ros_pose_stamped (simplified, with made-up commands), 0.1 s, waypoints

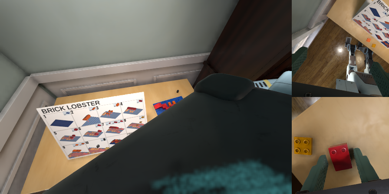R 119 -427 27, -15 15 -98, 71 70 0, 45. L 371 332 634, 0 0 -100, 0 -100 0, 110. Base. Head -35 54. Camera 149 -42 612, 48 -34 -81, -58 -82 0
right_pose: {position: {x: 0.1195, y: -0.4270, z: 0.0269}, orientation: {x: -0.385, y: -0.917, z: -0.042, w: 0.097}}
right_gripper: {position: 0.0453}
left_pose: {position: {x: 0.3707, y: 0.3323, z: 0.6336}, orientation: {x: 1.000, y: 0.000, z: 0.001, w: 0.000}}
left_gripper: {position: 0.1100}
base: {forward: 0.0000, left: 0.0000, turn_left: 0.000}
head: {pan: -0.614, tilt: 0.942}

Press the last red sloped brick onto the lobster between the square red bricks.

right_pose: {position: {x: 0.1201, y: -0.4271, z: 0.0202}, orientation: {x: -0.386, y: -0.917, z: -0.042, w: 0.097}}
right_gripper: {position: 0.0053}
left_pose: {position: {x: 0.3708, y: 0.3331, z: 0.6339}, orientation: {x: 1.000, y: 0.000, z: 0.000, w: 0.000}}
base: {forward: 0.0001, left: 0.0000, turn_left: 0.000}
head: {pan: -0.611, tilt: 0.940}
